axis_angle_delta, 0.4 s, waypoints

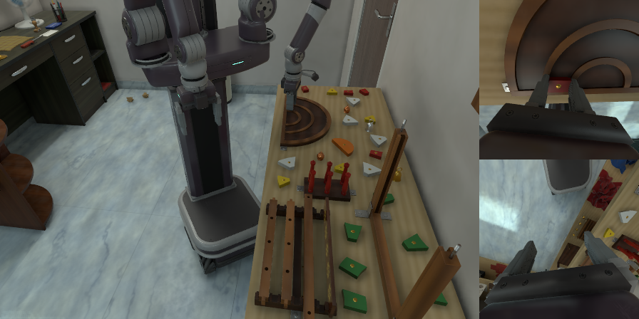R 325 -128 233, 0 0 -100, 0 100 0, 94. L 67 348 32, 0 0 -100, 69 -72 0, 39. Base. Camera 1078 -322 745, -71 29 -65, 41 91 -4

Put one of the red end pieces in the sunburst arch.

right position: 0.0 0.0 0.0; rotation: 0.92 -0.39 0.00 0.1
left position: 0.0 0.0 0.0; rotation: -0.92 -0.15 -0.37 0.1; gripper: 4.9
base: 0.0 0.0 0.0
